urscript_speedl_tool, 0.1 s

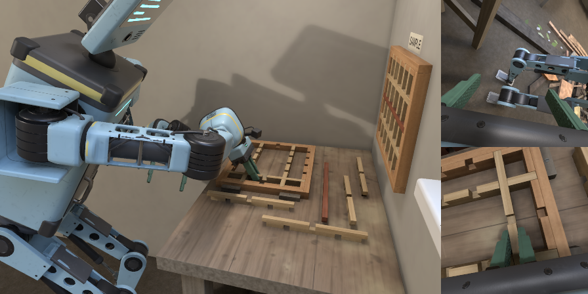R 104 500 962, 48 86 -16, -31 0 -95, 13. L -208 570 1050, -20 71 -67, -91 -39 -14, 110. Camera 1300, -1 38 92, 100 2 0

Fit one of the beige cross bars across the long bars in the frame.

speedl(in_tool([0.006, 0.000, -0.008, 0.00, -0.06, -0.04]), a=5) # right
rq_move(185) # right
speedl(in_tool([0.000, 0.000, 0.000, 0.00, 0.00, 0.00]), a=5) # left
rq_move(0) # left
